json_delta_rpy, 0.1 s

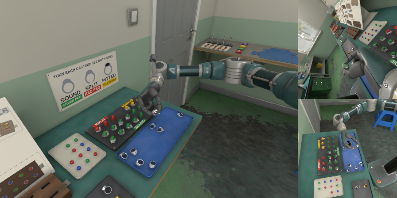R 504 -142 194, -72 67 -18, 69 65 -32, 10, tips 15 29 125, 15 64 126, 7 43 72, -10 40 63, -22 40 57. Base. Camera 322 292 550, 35 -76 -55, -90 -43 1

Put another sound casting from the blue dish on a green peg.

{"arm": {"position": {"x": 11.7, "y": -6.5, "z": 9.8}, "rotation": {"roll": 1.3, "pitch": 5.2, "yaw": -2.9}, "grip": 0.00}}
